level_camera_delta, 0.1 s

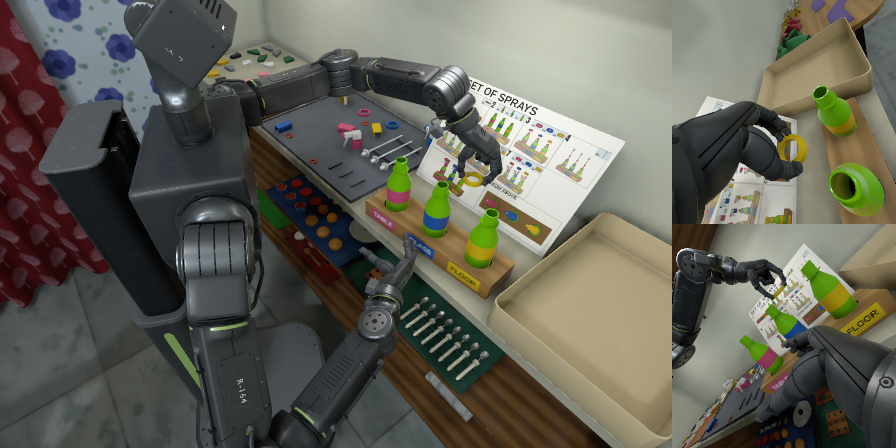R 80 633 560, -34 0 94, 94 0 34, 81, tips 13 -10 103, 18 89 104, 3 90 105, -11 90 102, -24 88 86. L 279 543 669, -1 100 0, -91 -1 41, 36, tips 12 -12 104, 20 -61 105, 6 -60 105, -8 -35 48, -18 -34 43. Base. Camera 1569, -3 71 70, 100 4 0

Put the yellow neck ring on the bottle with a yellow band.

R500500500500500500500t500500500i500500500 L512484440499511499486t501485498i499507499m500509498r500500501l500500500 B500500500
